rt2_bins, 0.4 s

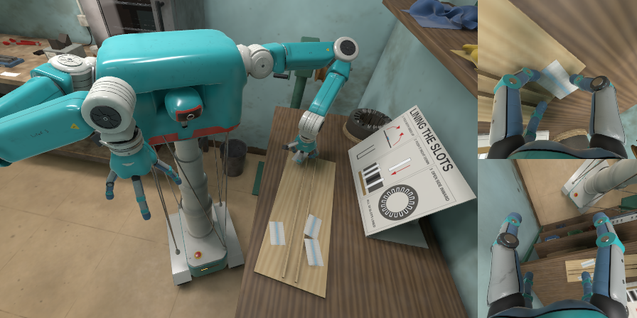R 401 -125 1185, 0 0 -100, 0 100 0, 126, tips 0 -73 123, 72 0 123, 0 72 123, -72 0 123. L 181 458 935, -23 21 -95, -70 -72 1, 53, tips 0 33 123, 42 0 123, 0 -33 123, -99 0 106. Base. Camera 767 -35 1605, -66 24 -71, 31 95 3

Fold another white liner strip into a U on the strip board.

0 128 128 128 128 128 128 0 128 128 128 128 128 128 128 128 128 128 128 128 128 136 128 127 128 128 146 128 128 128 126 128 129 128 128 128 128 128 128 128 128 128
